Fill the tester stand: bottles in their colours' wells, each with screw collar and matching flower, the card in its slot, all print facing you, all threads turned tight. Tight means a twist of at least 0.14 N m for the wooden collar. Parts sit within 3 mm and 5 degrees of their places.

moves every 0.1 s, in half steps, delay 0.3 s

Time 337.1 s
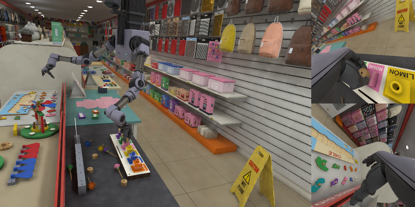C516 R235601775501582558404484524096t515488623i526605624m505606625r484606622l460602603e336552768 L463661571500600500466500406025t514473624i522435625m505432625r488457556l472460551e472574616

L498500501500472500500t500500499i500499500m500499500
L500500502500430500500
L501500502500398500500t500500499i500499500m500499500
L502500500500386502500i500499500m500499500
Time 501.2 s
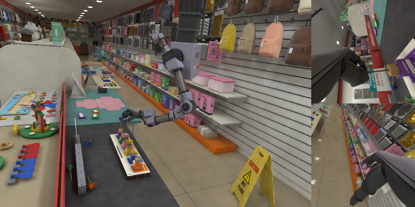C516 R508531877514598516524481595096t515488623i526605624m505606625r484606622l460602603e542526788 L448643611420540455558528423003t516466624i522441626m505456567r488459559l473461553e561595573

L500532500t500494499
L500518500
L500508500
hold
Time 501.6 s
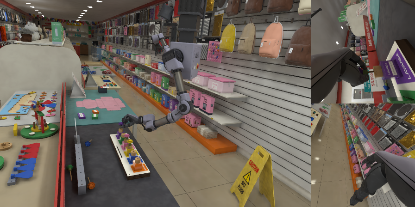C516 R508531877514598516524481595096t515488623i526605624m505606625r484606622l460602603e542526788 L448654611420540455558528423003t516466624i522441626m505456567r488459559l473461553e557597576

hold
hold
L500500500t501497499i500503499
L500502500t501500500i500501500
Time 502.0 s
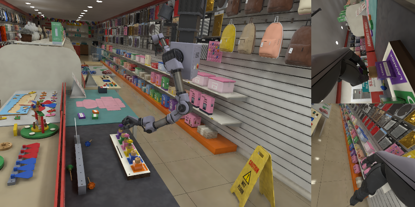C516 R508531877514598516524481595096t515488623i526605624m505606625r484606622l460602603e542526788 L448656611420540455558528423003t515466625i522441626m505456567r488459559l473461553e556598576

Lt500501500i500499500
L502498500i500499500
L513494507t500501500i500499500
L527490515t500501500i500499500
L538474522502498499500t500505500i500495500
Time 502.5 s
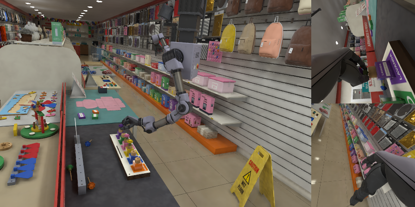C516 R508531877514598516524481595096t515488623i526605624m505606625r484606622l460602603e542526788 L448657611420540455558528423005t515468625i522440626m505456567r488459559l473461553e556598576

L536458521507496498500t500508500i501492500m500500504r500501503l500501503
L507450506515490491500t500510500i501490500m500500506r500501505l500501504
L470452486526484486500t500508500m500500506r500501505l500501505
L441460471535478482500m500500504r500500504
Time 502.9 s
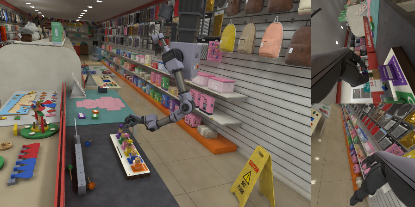C516 R508531877514598516524481595096t515488623i526605624m505606625r484606622l460602603e542526788 L454652614421541454559529424009t515470625i522437626m505456567r488459559l473461553e561596578

L425478461540472479500l500500502
L415494454545470476500i500499500l500500501
L409508450548468475500r500500501
L408522448550466473500
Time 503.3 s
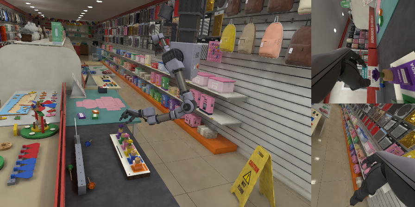C516 R508531877514598516524481595096t515488623i526605624m505606625r484606622l460602603e542526788 L447644611433559456571535440022t515479625i523428626m505457573r489460565l473463558e564596580

L401532444552464472500
L395534441555462470500
L394534436555462469500
L394536436555462469500
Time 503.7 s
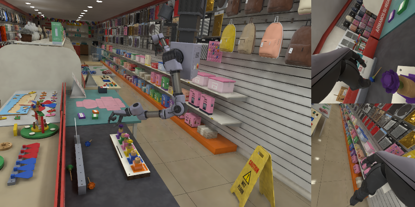C516 R508531877514598516524481595096t515488623i526605624m505606625r484606622l460602603e542526788 L429648601456585470589536472023t515480625i523427626m505457574r489460566l473463559e549601581

L396538437553462470500
L411536445546468474500
L429534455538474479500
L458528471524482487500
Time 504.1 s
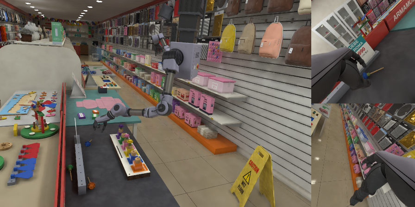C516 R508531876514598516524481595096t515488623i526605624m505606625r484606622l460602603e542526788 L407657589482598501598518510023t515480625i523427626m505457574r489460566l473463559e522601574

L481522485512490495500
L497514495
L500506500500500498500
L500502500
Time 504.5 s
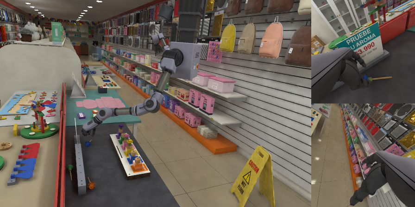C516 R508531877514598516524481595096t515488623i526605624m505606625r484606622l460602603e542526788 L395663582493597523596501528023t515480625i523427626m505457574r489460566l473463559e502597573

hold
hold
hold
L500508500t500496500i500503500
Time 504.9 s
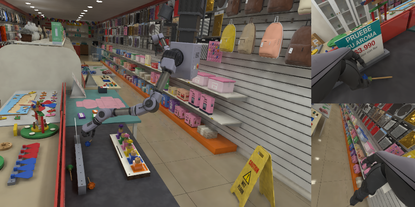C516 R508531877514598516524481595096t515488623i526605624m505606625r484606622l460602603e542526788 L394665581494597524596499529023t515480625i523427626m505457574r489460566l473463559e500597574

L500520500500502500500t500493500i499506500
L500536500500504500500
L499546498t500494500i499506500
L500548498t500494500i499506500
L500540500t500495500i499506500
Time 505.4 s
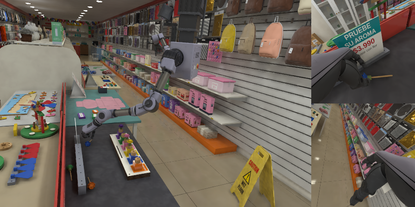C516 R508531877514598516524481595096t515488623i526605624m505606625r484606622l460602603e542526788 L394668581494597524596499527017t515475625i522431626m505457574r489460566l473463559e500597575

L500528500t500495500i499507500
L500514500t500494500i499507500
L500506500t500494499i499507499
Lt501496498i500504498
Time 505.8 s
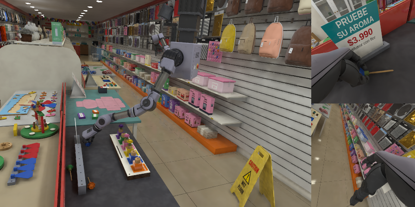C516 R508531877514598516524481595096t515488623i526605624m505606625r484606622l460602603e542526788 L394677581494597524596499527007t515469625i522438626m505457574r489460566l473463559e496597580

Lt501493497i499507497m500500498r500500497l500499498
Lm500500497l500500497
Lt501493498i499507498m500500497r500500497
Lm500500497r500500497l500500498
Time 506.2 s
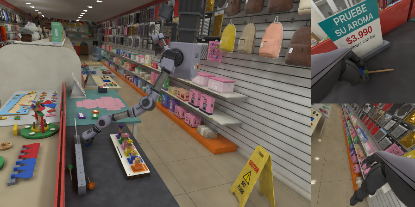C516 R508531877514598516524481595096t515488623i526605624m505606625r484606622l460602603e542526788 L394678581494597524596499527003t515467625i521441626m505457574r489460566l473463559e495597582

L500498500
L500492500m500500497r500500497l500499498
L502484499498502501500
L508470492489502503500
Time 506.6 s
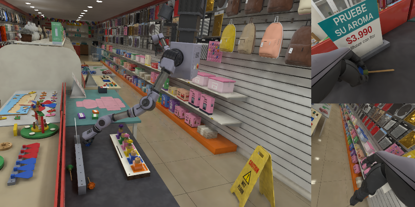C516 R508531877514598516524481595096t515488623i526605624m505606625r484606622l460602603e542526788 L394678581494597524596499527002t514466624i521442626m505456570r489460562l473462556e495597582

L521458481478504505500m500499498r500499499l500499499
L537448468465506508500
L548446456452506511500
L553448452445506513500
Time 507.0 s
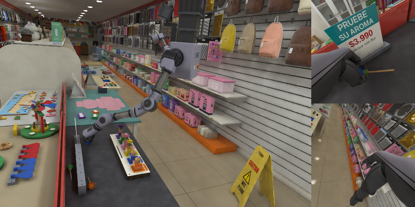C516 R508531877514598516524481595096t515488623i526605624m505606625r484606622l460602603e542526788 L396673580493598518597502526002t514466624i521442626m505456568r489460560l473461554e498598579

L553456454447506514500
L540470465459506508500
L524480477474504506500
L511490490487502503500
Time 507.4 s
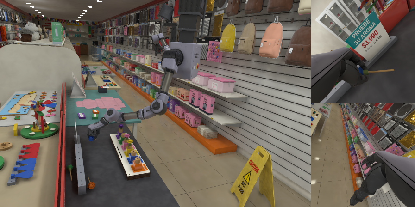C516 R508531877514598516524481595096t515488623i526605624m505606625r484606622l460602603e542526788 L406662569485598484597518518003t514466624i521442626m505455566r488459559l472461554e513599571

hold
L500502498
hold
hold
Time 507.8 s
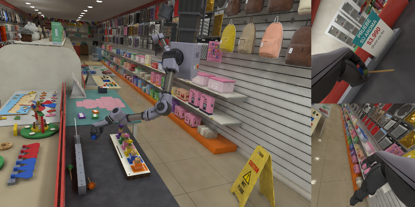C516 R508531877514598516524481595096t515488623i526605624m505606625r484606622l460602603e542526788 L410658564481593468596524512003t514466624i521442626m505455566r488459559l472461554e520598567

hold
B497502505
Lt502494499i499508498 B489505518
B477510536
B467513552
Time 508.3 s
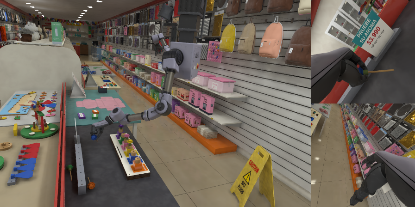C516 R508531877514598516524481595096t515488623i526605624m505606625r484606622l460602603e542526788 L410658564481593468596524512003t514466624i521442626m505455566r488459559l472461554e520598567

B462515560
B463515560
B468513552
B477510538
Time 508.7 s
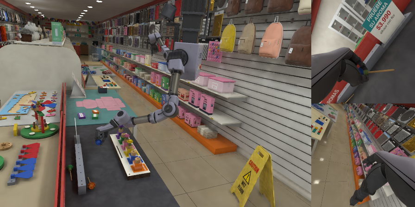C516 R493531864512598517515482597096t515488623i526605624m505606625r484606622l460602603e535526779 L426658544484593466595524521003t515467625i521442626m505455566r488459559l472461554e535598557

B489505519
hold
hold
hold
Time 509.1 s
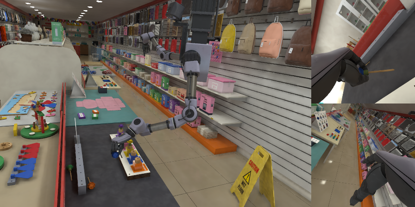C516 R472531840510598519500481598096t515488623i526605624m505606625r484606622l460602603e527526763 L456658513489593465590524536003t515467625i521443626m505455566r488459559l472461554e561598543

hold
hold
hold
L508490508493510502500
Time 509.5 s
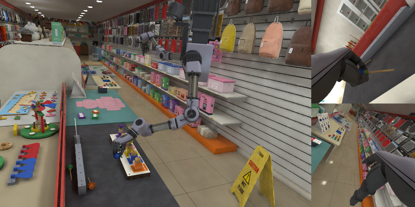C516 R471531840509598519499481598096t515488623i526605624m505606625r484606622l460602603e526526762 L457658512490593464590524536003t515467625i521443626m505455566r488459559l472461554e562598543

L518476517482522506500
L536456528469538509500
L547440536458554512500
L555432545449564516500
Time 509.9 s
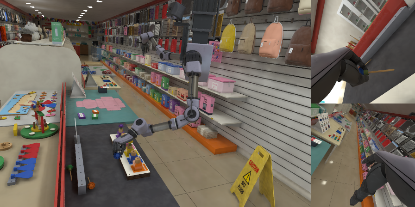C516 R471531839509598519499481598096t515488623i526605624m505606625r484606622l460602603e526526762 L457657513488592463591525533003t515467625i521443626m505455566r488459559l472461554e564598543

L558432548447568515500
L558444548447568514500
L557458543449568514500
L548478537455562514500
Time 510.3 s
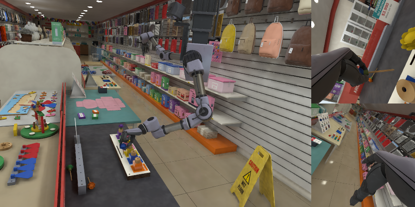C516 R471531839509598519499481598096t515488623i526605624m505606625r484606622l460602603e526526762 L466644520464575445592537490003t515467625i521443626m505455566r488459559l472461554e581589533

L538494530467550510500
L524506520478532507500
L513512507489516503500
L502510500
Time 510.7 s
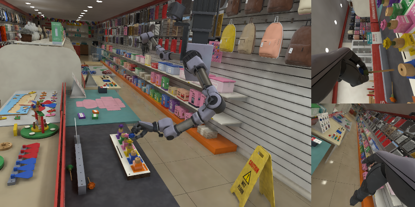C516 R471531839509598518499482598096t515488623i526605624m505606625r484606622l460602603e526526762 L476634529431549447570531436003t515467625i521443626m505455566r488459559l472461554e585568514

hold
hold
hold
hold
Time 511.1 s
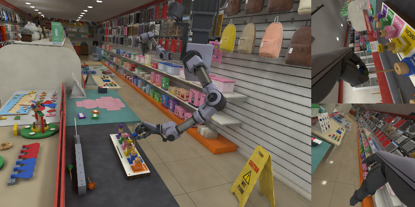C516 R471531839509598519499481598096t515488623i526605624m505606625r484606622l460602603e526526762 L479635532421541454559526423003t515467625i521443626m505455566r488459559l472461554e585565512

hold
L500500502
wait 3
L498506500501500502500
L498514501503500505500
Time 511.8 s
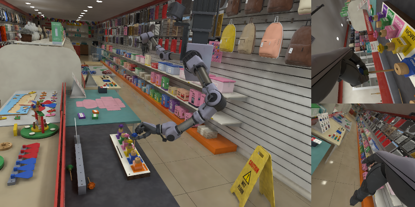C516 R471531839509598519499481598096t515488623i526605624m505606625r484606622l460602603e526526762 L479635532421541454559526423003t515467625i521443626m505455566r488459559l472461554e585566512

L500518502
L500514502
L500508500
hold
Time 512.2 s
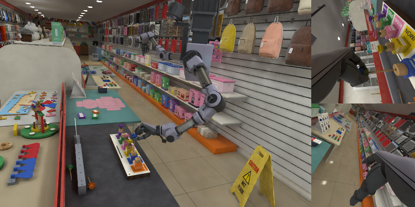C516 R471531839509598519499481598096t515488623i526605624m505606625r484606622l460602603e526526762 L479637532421540454558528424003t515467625i521443626m505455566r488459559l472461554e585567513

hold
hold
L500514500
L500528500
